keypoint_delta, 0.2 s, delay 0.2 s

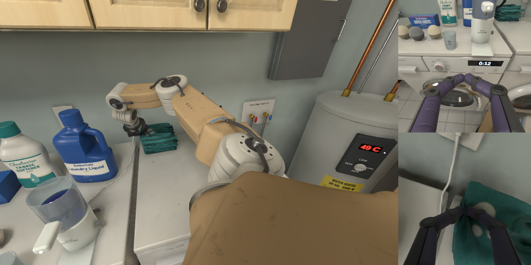R -291 420 676, -11 76 64, 86 -25 44, 1, tips 0 -9 145, 0 8 145. L -311 440 -38, -32 41 85, 93 0 36, 0, tips 0 7 145, 0 -7 146. Base. Head -75 32. Camera 500, 0 52 85, 100 0 0

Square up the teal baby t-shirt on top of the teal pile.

R501497503472507484517501504t500487501i500513502 L500500500500500500500500500t500497499i500503499 B500500500
